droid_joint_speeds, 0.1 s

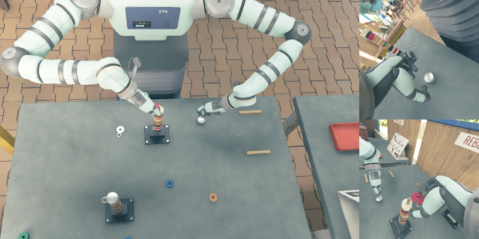R joints 81 58 -56 121 95 -65 80, 444 -7 267, -23 41 -88, 86 51 2, 16, tips 14 19 91, 14 58 92, 5 38 56. L joints 59 82 -71 120 122 -49 -42, 382 214 70, 0 0 -100, -1 100 0, 28, tips 13 -12 90, 13 -68 91, 5 -37 62. Torso joints 212. Base. Camera 899 -54 1142, -42 13 -90, 9 99 10

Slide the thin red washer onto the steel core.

[-0.02, -0.08, -0.02, 0.13, -0.29, 0.02, 0.23, 0.85, 0.000, 0.000, 0.000, 0.000, 0.000, 0.000, 0.000, 0.002, 0.013, 0.00, 0.00, 0.00, 0.00, 0.00, 0.00, 0.00, 0.65, 0.000, 0.000, 0.000, 0.000, 0.000, 0.000, 0.000, 0.000, 0.000, 0.000, 0.000, 0.000, 0.00]
